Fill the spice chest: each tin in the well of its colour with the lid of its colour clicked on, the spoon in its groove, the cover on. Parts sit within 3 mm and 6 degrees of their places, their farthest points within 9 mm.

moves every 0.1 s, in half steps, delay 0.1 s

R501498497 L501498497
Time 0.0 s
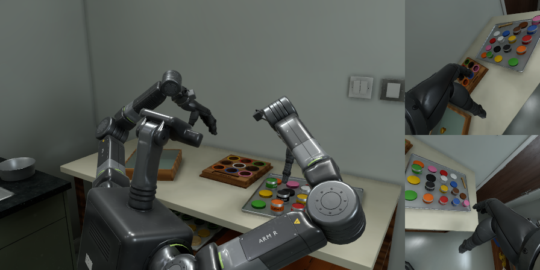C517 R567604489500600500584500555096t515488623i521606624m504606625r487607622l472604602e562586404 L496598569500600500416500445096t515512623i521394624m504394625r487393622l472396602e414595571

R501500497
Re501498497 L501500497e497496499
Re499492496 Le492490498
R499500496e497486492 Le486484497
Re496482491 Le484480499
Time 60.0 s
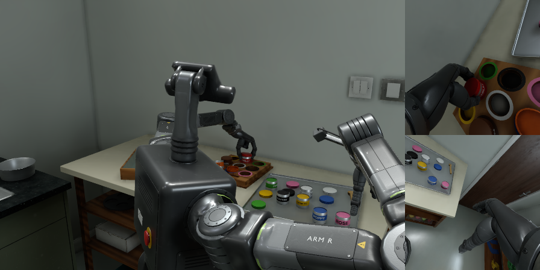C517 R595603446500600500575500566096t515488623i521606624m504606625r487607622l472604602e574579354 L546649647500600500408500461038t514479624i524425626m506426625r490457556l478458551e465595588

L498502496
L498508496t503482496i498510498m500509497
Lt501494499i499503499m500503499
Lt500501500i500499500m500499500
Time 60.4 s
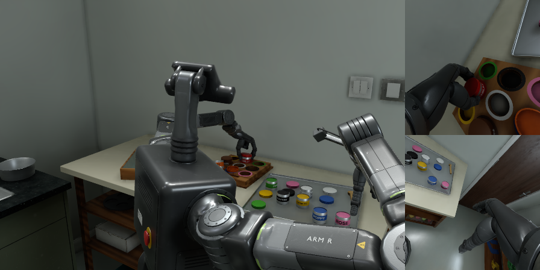C517 R595603446500600500575500566096t515488623i521606624m504606625r487607622l472604602e574579354 L546650647500600500408500461038t514479624i524425626m506426625r490457556l478458551e465595588

Lt500501500m500499500
Lt500502500i500498500m500499500
Lt500502500i500498500m500498500
Lt501506500i500495500m500495500r500501501l500501501
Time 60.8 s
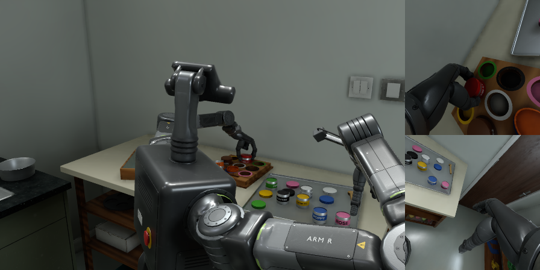C517 R595603446500600500575500566096t515488623i521606624m504606625r487607622l472604602e574579354 L546650647500600500408500461042t513481624i524423626m506424625r490457556l478458551e465595588

Lt501509500i500493500m500491500r500502504l500500503
Lt501507500i500495500m500494500r500501504l501502505
Lt501504500r500502504l501501503
Lr500501505l501502504
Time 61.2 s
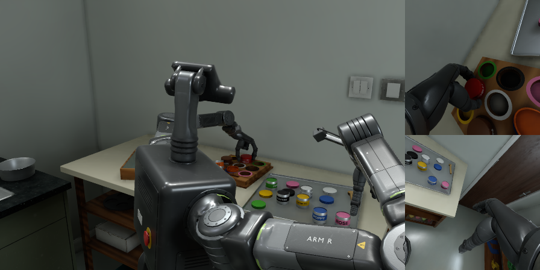C517 R595603446500600500575500566096t515488623i521606624m504606625r487607622l472604602e574579354 L546650647500600500408500461057t514489624i524417626m506416625r490459559l478459554e465595588

Lm500501500r500501505
Lr500499503
Lr500500502l500500502
hold
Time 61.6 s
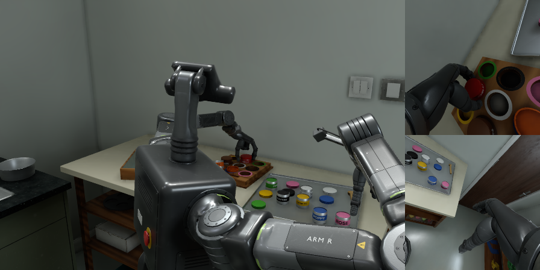C517 R595603446500600500575500566096t515488623i521606624m504606625r487607622l472604602e574579354 L545650647500600500408500461058t515490624i524416626m506417625r490460565l479461558e465595588

hold
L499482498
L499466498
L496452495498496501500
L489450489498490505500
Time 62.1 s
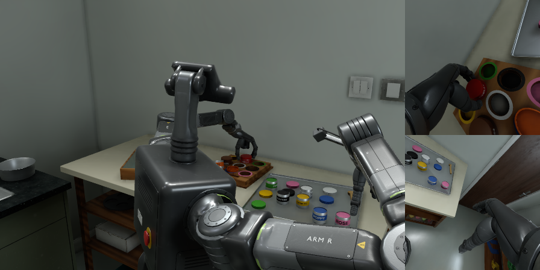C517 R595603446500600500575500566096t515488623i521606624m504606625r487607622l472604602e574579354 L546649647500600500408500461058t515490624i524416626m506417625r490460566l479461559e465594588

L479460481496478510500
L472476475493470514500
L471490478491470515500
L478496483492478512500
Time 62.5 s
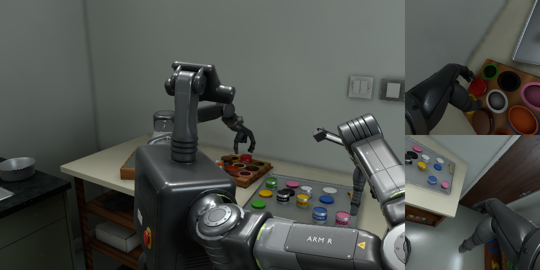C517 R595603446500600500575500566096t515488623i521606624m504606625r487607622l472604602e574579354 L543641645496600498412495453058t515490624i524416626m506417625r490460566l479461559e462593588

L489504489497488508500
L495512493
L498518496
L498520496
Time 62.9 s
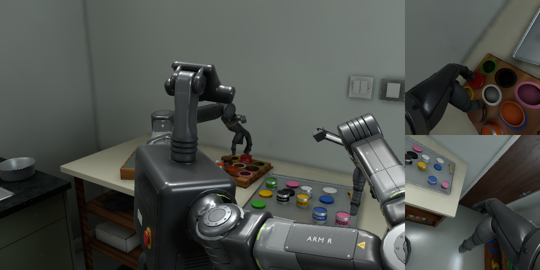C517 R595603446500600500575500566096t515488623i521606624m504606625r487607622l472604602e574579354 L539641642489599493420487441058t515490624i524416626m506417625r490460566l479461559e460593588

L498520496
L497520497
L497526497e498500501
L494532496e498498501
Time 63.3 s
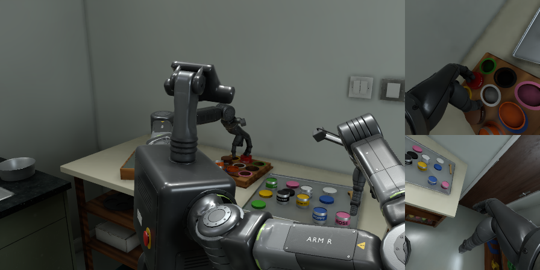C517 R595603446500600500575500566096t515488623i521606624m504606625r487607622l472604602e574579354 L539644642491599494420489441057t515490624i524417625m506418625r490460566l479461559e460593588

Lm501498501
L495530498
hold
hold
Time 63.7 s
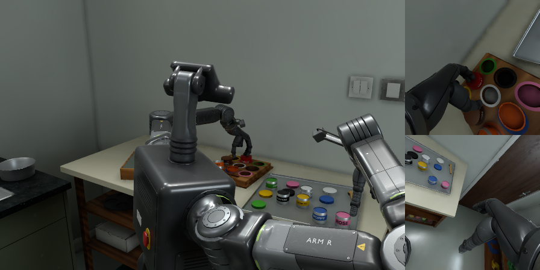C517 R595603445500600500575500566096t515488623i521606624m504606625r487607622l472604602e574579354 L539644642493600495420491441057t515490624i523418625m506418624r490460566l479461559e459593587

Li501498501m501497502
L495524498m502497502
L495514498m502496502
L497504499
L499490498i500498500
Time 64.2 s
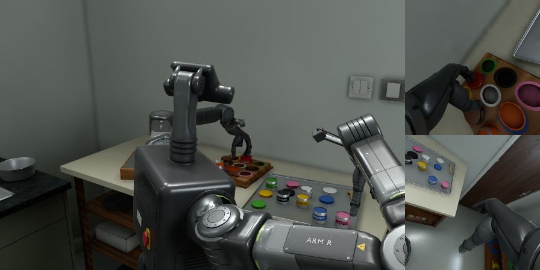C517 R595603445500600500575500566096t515488623i521606624m504606625r487607622l472604602e574579354 L539644642492600494420490441058t515490624i524417626m507417625r490460566l479461559e459593587

L501478497
L501470497
L507474501501500497500i500501500m499501499
L515488509504500494500m499502499
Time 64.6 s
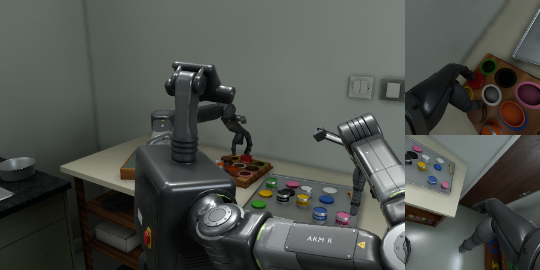C517 R595603446500600500575500566096t515488623i521606624m504606625r487607622l472604602e574579354 L539641642490599493420487442060t515490624i524415626m508414626r490460566l479461559e460592588

L527510517508500488500m499502499
L536530524511500485500
L530538520512500486500
L515534511
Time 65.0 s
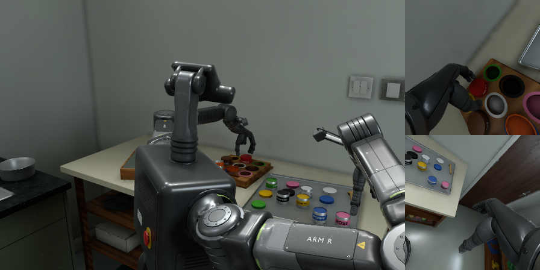C517 R595603446500600500575500566096t515488623i521606624m504606625r487607622l472604602e574579354 L545644646498600498419497441058t515490624i524416626m507416625r490460566l479461559e462592588

L503522501503500497500t500495500i500504500m500505500
L499510498
Lt500495500i500505500m500505500
Lt500496500i500505500m500505500
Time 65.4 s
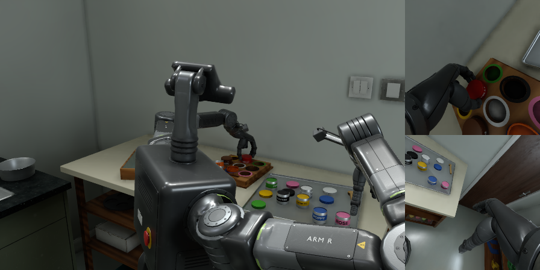C517 R595603446500600500575500566096t515488623i521606624m504606625r487607622l472604602e574579354 L546648647500600500419500441051t515486624i524420626m507421625r490460566l479461559e463594588

L501498497t500496500i500505500m500505500
Lt500501500i500506500m500501500
Lt501495499i499503499m500502499
Lt501487498i499505499m500505498r500500497l500500498
L498492496t502481497i499507499m500508498l501500497
L498482496
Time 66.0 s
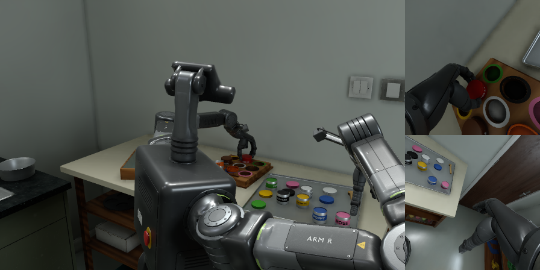C517 R595603446500600500575500566096t515488623i521606624m504606625r487607622l472604602e574579354 L546649647500600500419500441046t515485624i524423625m506423625r491460565l479461559e463594588

L499478498i499509498m500509498r500500497l501499497
hold
Lr500500497l500500498
L498496496t501483497i499509499r499500497l500500498
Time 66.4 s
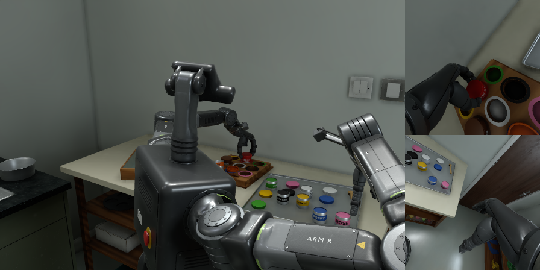C517 R595603446500600500575500566096t515488623i521606624m504606625r487607622l472604602e574579354 L546646647500600500419500441045t515483624i524423625m507424625r491460561l479460555e463593588

hold
Lr500499497l500499498
L499496498
L499498498
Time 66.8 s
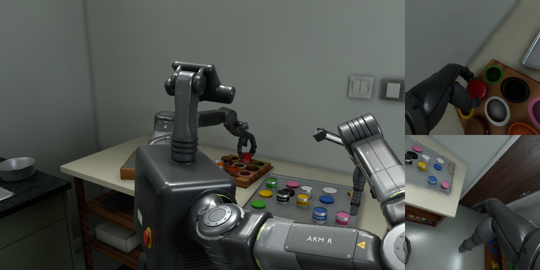C517 R595603446500600500575500566096t515488623i521606624m504606625r487607622l472604602e574579354 L546646647500600500419500441045t515483624i524423625m507424625r490460558l479460553e463594588

L499506498r499499499l500499499
L499514498t501487498i499507499m500507498
Lt500496500i500502500m500502500r500499500
Lt500501500i500499500m500499500r501501500l500501501
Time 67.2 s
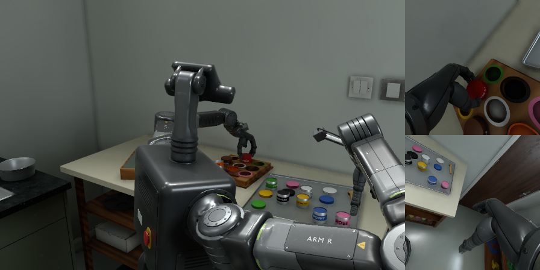C517 R595603446500600500575500566096t515488623i521606624m504606625r487607622l472604602e574579354 L546648647500600500419500441045t515483624i524423625m507424625r490459557l478459552e463594588

L498492496t500501500i500499500m500499500
L498488496t500501500i500498500m500498500
L499478498t500502500i500498500m500498500
L498466496t500503500i500497500m500497500
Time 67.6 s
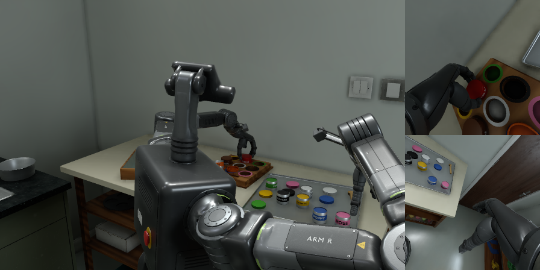C517 R595603446500600500575500566096t515488623i521606624m504606625r487607622l472604602e574579354 L546648647500600500419500441049t515486624i524422625m507422625r491460557l478460552e463594588

L491448495500502500500t500502500
L481440491497504499500r500501502l501500502
L469454489491516495500r499500505l500500502
L461476484486528493500i499500500r499500505l501501505
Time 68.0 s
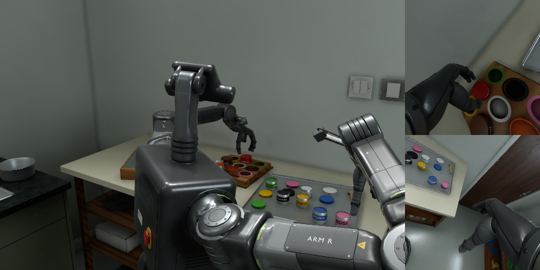C517 R595603446500600500575500566096t515488623i521606624m504606625r487607622l472604602e574579354 L544639646500600500419500442054t515488624i524419625m507419625r491460557l478460553e461593588

L452492483483534490500r500501504
L447496481482536488500r500500502l501501504
L441496479482536488500r500500502l500500502
L441496477483536490500r500500502l500500502
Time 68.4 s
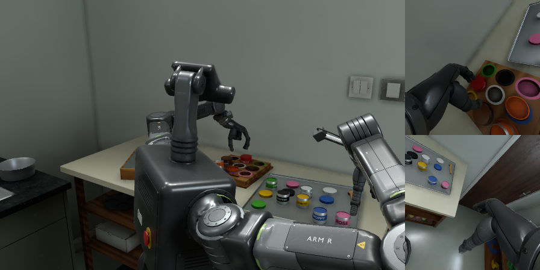C517 R595603446500600500575500566096t515488623i521606624m504606625r487607622l472604602e574579354 L536637643505599489408500460054t515488624i524419625m507419625r490461563l479461558e455594587

L441496479483536490500r500500502
L441498479483536490500
L442500481483536490500r500499501
L444500480483534490500
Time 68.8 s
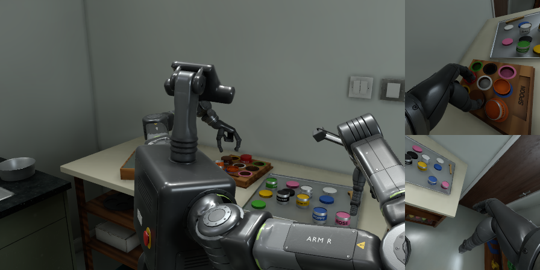C517 R595603446500600500575500566096t515488623i521606624m504606625r487607622l472604602e574579354 L524636639508597475402504483054t515488624i523419625m507419625r490461565l479461560e452596586

L455502482485532491500
L468504485486526493500e534494508
L478508490491516495500
L484508494
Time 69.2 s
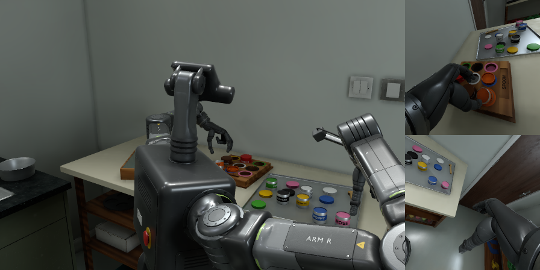C517 R595603446500600500575500566096t515488623i521606624m504606625r487607622l472604602e574579354 L515637635508593464401510504054t515488624i523419625m507419625r490460566l479461560e456596587

L491510495
L496508495
hold
L499500498
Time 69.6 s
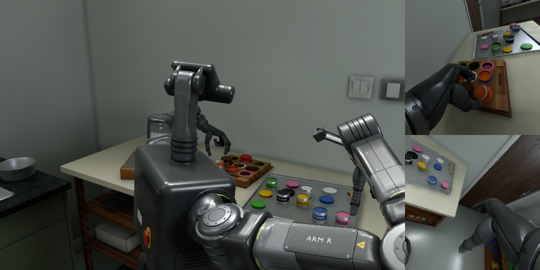C517 R595603446500600500575500566096t515488623i521606624m504606625r487607622l472604602e574579354 L513639634508592462401511506054t515488624i523419625m507419625r490460566l479461560e456596587

hold
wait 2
L502506495
L502516490
L502526488
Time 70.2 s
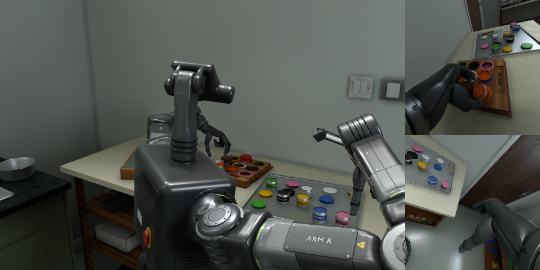C517 R595603446500600500575500566096t515488623i521606624m504606625r487607622l472604602e574579354 L513640634508592462401511506054t515488624i523419625m507419625r490460566l479461560e456596587

L501530487
L502526488
L502518488t500497500i500503500m500503500
L501508493t500495500i500505500m500505500
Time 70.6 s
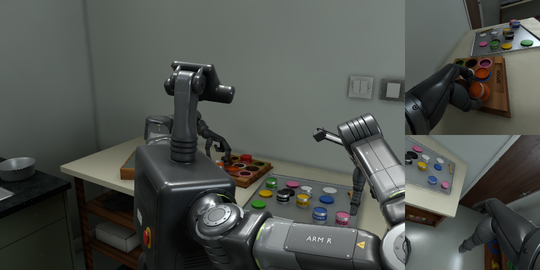C517 R595603446500600500575500566096t515488623i521606624m504606625r487607622l472604602e574579354 L513646632508592462401511506054t515488624i523419625m507419625r490460566l479461560e453597587

L500502496t500495500m500505500
Lt500495500i500505500m500505500
L499498498t500496500i500505500m500505500
Lt500496500i500505500m500505500
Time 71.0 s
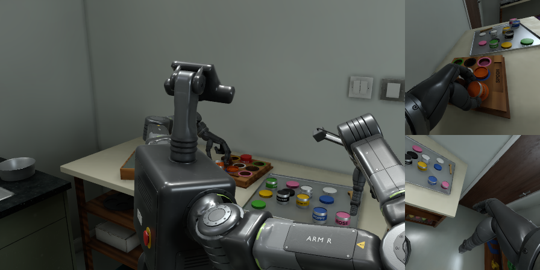C517 R595603446500600500575500566096t515488623i521606624m504606625r487607622l472604602e574579354 L513647632508592462401511506044t515483624i523424625m507424625r490460566l479461560e453598587

Lt500501500i500501500m500501500
Lt500495499i500502499m500503499l500500499
L499496498t501489498i500504499m500505498r500500497l500500497
L498490501t501485498i499507499m499507498l501500497
L499480503503500501500
L500478500512500502500t501486498i499508499m500508498r500500497l501499498
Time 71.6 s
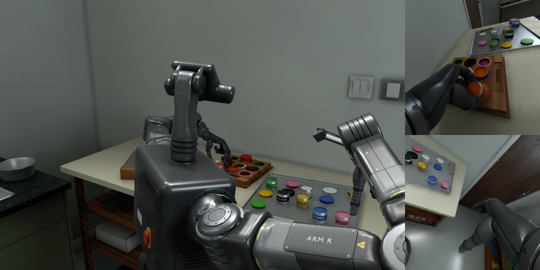C517 R595603446500600500575500566096t515488623i521606624m504606625r487607622l472604602e574579354 L513647632508592462401511506040t515481624i524427625m506426625r490460563l479461557e453598587

L501480491522502506500l500500498
L502484484531500506500r500500497l500500498
L503484481535500507500r500500497l500500498
L505486481537500506500
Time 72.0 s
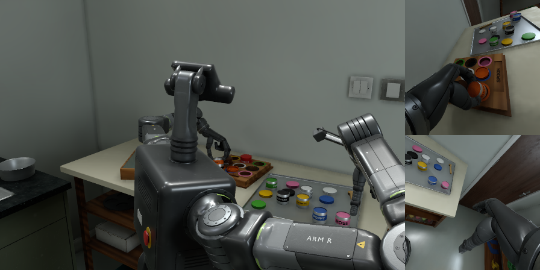C517 R595603446500600500575500566096t515488623i521606624m504606625r487607622l472604602e574579354 L513644631504596474401507508039t515481624i524427625m507426625r491460561l479461555e446597585

L504488483533500506500r500499497l500499498
L503492486523500503500
L502494490516500502500
L502496495509500501500r499499499l500499499
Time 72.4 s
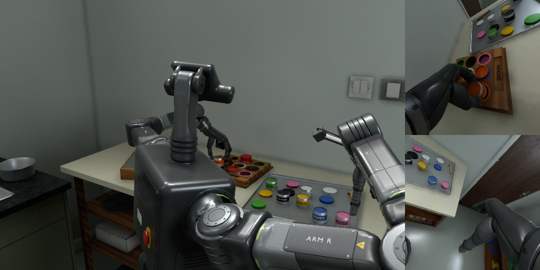C517 R595603446500600500575500566096t515488623i521606624m504606625r487607622l472604602e574579354 L514642629501600495400501508039t515481624i524427625m507426625r491459557l479460553e437599581

L502498495504500500500
hold
Lr500499499l500499499
hold
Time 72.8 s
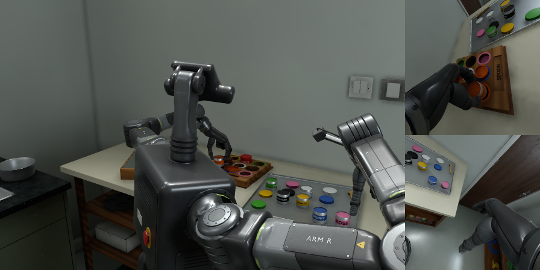C517 R595603446500600500575500566096t515488623i521606624m504606625r487607622l472604602e574579354 L514642629500600500400500508039t515481624i524427625m507426625r490458557l478459552e435599581

hold
hold
hold
L502498499501500502500
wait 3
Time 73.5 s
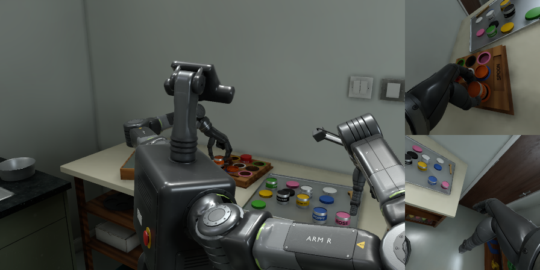C517 R595603446500600500575500566096t515488623i521606624m504606625r487607622l472604602e574579354 L514643629500600500400500508039t515481624i524427625m507426625r490458556l478458551e436599581

L500504500
L500510500
L501518497
L501520497
L499522498
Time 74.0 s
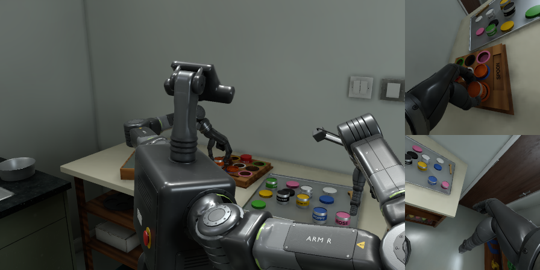C517 R595603446500600500575500566096t515488623i521606624m504606625r487607622l472604602e574579354 L514645629500600500400500508039t515481624i524427625m507426625r490458556l478458551e436599581

L499520498
L501512497
L501504497
hold
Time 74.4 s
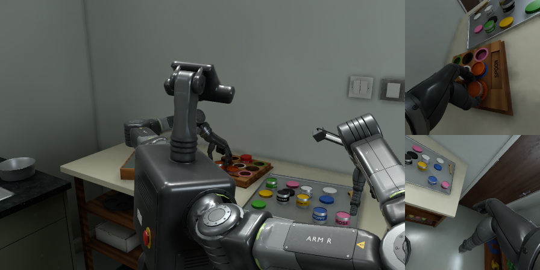C517 R595603446500600500575500566096t515488623i521606624m504606625r487607622l472604602e574579354 L514649629500600500400500508039t515481624i524427625m507426625r490458556l478458551e436599581

hold
Lt500493499i500504499m500504499
L500496500t501500500i500501500m500501500
L500494500t500501500i500499500m500499500
L501490497t500501500i500498500m500498500
L501482497504494500500t500501500i500497500m500497500
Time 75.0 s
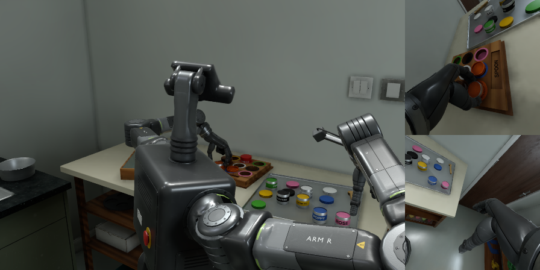C517 R595603446500600500575500566096t515488623i521606624m504606625r487607622l472604602e574579354 L514649629500600500400500508042t516483625i524426625m507426626r490458556l478458551e436599581

L502474495506488500500t500502500i500497500m500497500e484508494
Re497494499 L510464492509478501500t500505500i500495500m500496500r500500503l501502502e479508491
L518460486512470503500t500503500r500501503l500501503e483506490
L532464478517464504500r500502507l501502506e486502493
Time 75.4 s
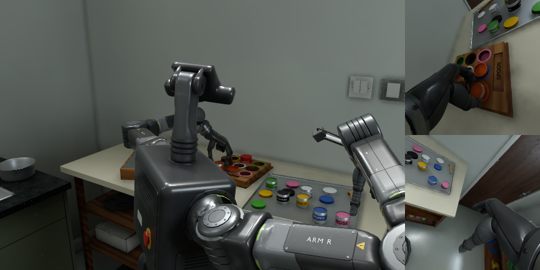C517 R595603446500600500575500566096t515488623i521606624m504606625r487607622l472604602e574579354 L515645629499600503400499501047t515485625i524423625m507422626r490458556l478458551e433600580

L543480469517462504500l500501504
L554490462516462502500
L554494464516464502500r500500502l500500502
L546494470513470501500r500500502
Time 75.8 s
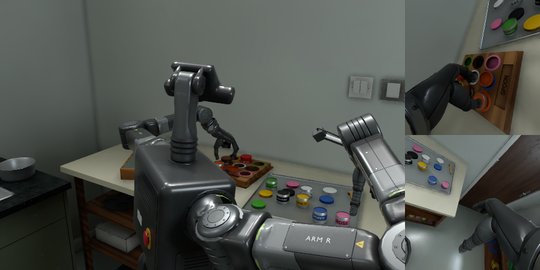C517 R595603446500600500575500566096t515488623i521606624m504606625r487607622l472604602e574579354 L522640624495599513403498476051t515487625i524420625m507420625r490460563l478460557e432600579

L534494477509478501500r500500502
L516496487r500500502l500500501
hold
hold
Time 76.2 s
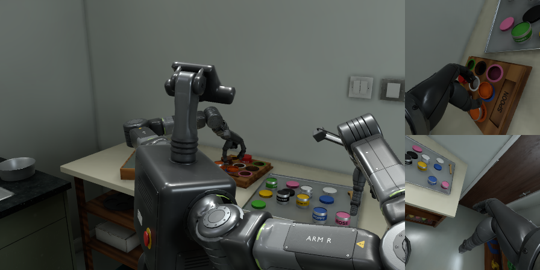C517 R595603446500600500575500566096t515488623i521606624m504606625r487607622l472604602e574579354 L529639620492598519408500461051t515487625i524420625m507420625r490460565l478460558e436599581

Ll501501501
hold
L502498499t500501500i500498500
Lt500506501i498492501m499511495
Lt500515501i495486501m498527480
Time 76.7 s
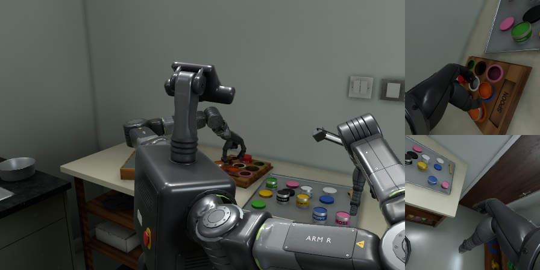C517 R595603446500600500575500566096t515488623i521606624m504606625r487607622l472604602e574579354 L529639620492598519408500461052t515487625i524420625m507420625r490460566l479461559e436599581

Lt500520499i495480499m499533462
Lt500519498i494483498m501523457
Li495489497m501510470
hold
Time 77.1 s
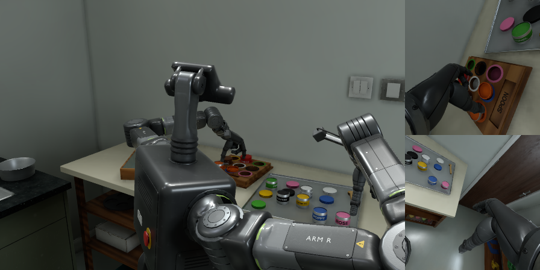C517 R595603446500600500575500566096t515488623i521606624m504606625r487607622l472604602e574579354 L529640620492598519408500461064t515506624i519399625m505454589r490460566l479461559e436599581

Lm500501495
Lt500501500i500499500
hold
hold
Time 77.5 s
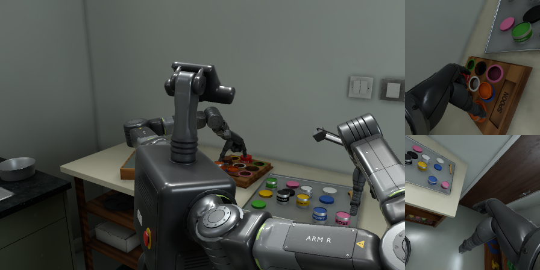C517 R595603446500600500575500566096t515488623i521606624m504606625r487607622l472604602e574579354 L529640620492598519408500461072t515512623i515394623m506456574r490460566l479461559e436599581

hold
L500500496510500504500t500496501i500504501
L501504493521500509500t500490502i500509502
L502506490531500513500t500487501i500511501
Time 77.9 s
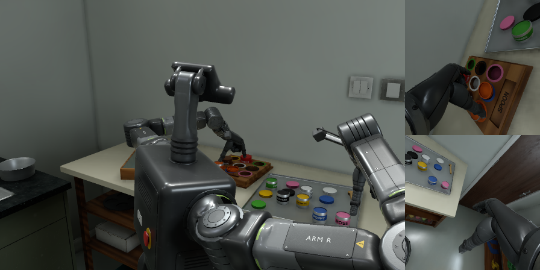C517 R595603446500600500575500566096t515488623i521606624m504606625r487607622l472604602e574579354 L529640620490597523408500461069t515511623i515397624m506456574r490460566l479461559e436599581

L505508491535500516500t500488501i500513501
L505510491537500517500t500492500i500512500
L505512491539500516500i500505500
L502512490539500516500t500498498i500504500
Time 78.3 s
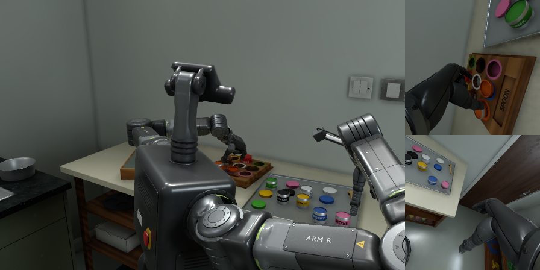C517 R595603446500600500575500566096t515488623i521606624m504606625r487607622l472604602e574579354 L529641619481587545408500461046t515496626i515413626m506456574r490460566l479461559e438598582

L502510490539500516500t500503500
L503512492539500516500t500497500i500508500m500500499r500500499l500500499
L501514493537500517500t500496500i500501500m500501500r499500500l500500501
L502522495529500512500t500498500m500500501r499500500l500500501
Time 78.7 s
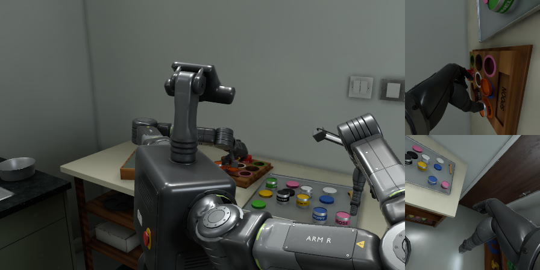C517 R595603446500600500575500566096t515488623i521606624m504606625r487607622l472604602e574579354 L529644619472570566408500461044t515496625i515418626m506456574r490460566l479461559e442598583

L500530496519500509500t500497500m500500501r500500501l500500501
L501532497t500499500i500502500m500499500r501500500
L499528498t500494500i500507500m500500497r500500498l500500498
L500520500502500499500t500499500i500499500m500500499r500500499l500500499
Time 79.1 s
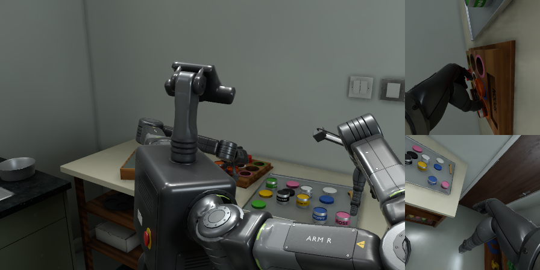C517 R595603446500600500575500566096t515488623i521606624m504606625r487607622l472604602e574579354 L529649618469560573408500461041t515492625i515417626m506456574r490460566l479461560e447599585

L499514498r500500501
L499508498m500500502r500500501l500500501
Lm500500501
hold
